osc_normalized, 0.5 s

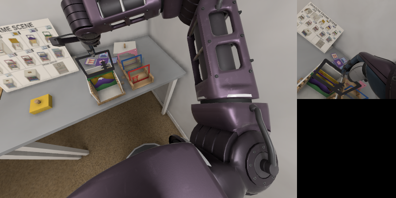R 551 25 250, 19 9 -98, 98 5 19, 0, tips 12 36 104, 20 44 106, 5 44 105, -8 36 47, -19 35 42. Base. Camera 114 -29 501, 48 -22 -85, -42 -91 0

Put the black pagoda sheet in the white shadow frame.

[-0.005, 0.036, -0.068, 0.017, 0.001, -0.015, 1.00, 0.000, 0.000, 0.000, 0.000, 0.000, 0.000, 0.000, 0.000, 0.000, 0.000, 0.000, 0.000, 0.000, 0.000, 0.000, 0.000, 0.000, 0.000]
